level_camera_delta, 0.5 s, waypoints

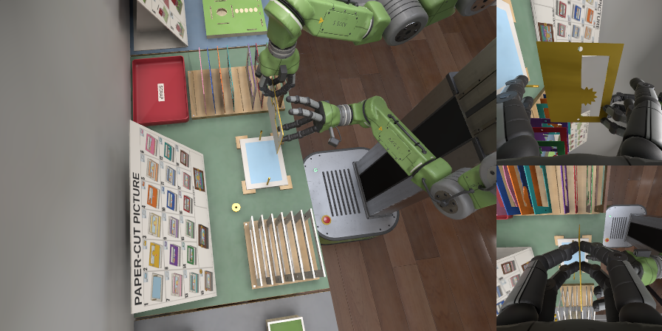R 100 711 483, 0 100 0, 99 -1 14, 0, tips 18 -5 145, 18 6 145, -18 6 145, -18 -5 146. L 140 776 418, -99 0 -14, 0 -100 0, 126, tips 18 83 142, 18 -83 142, -18 -83 142, -18 83 142. Base. Camera 941, 4 94 34, 100 -5 0

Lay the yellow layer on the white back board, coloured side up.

R500500500500500500501t500528481i500460469m500460468r500540468 L475500496500499499500t500495502i500508503m500508503r500492503 B500500500
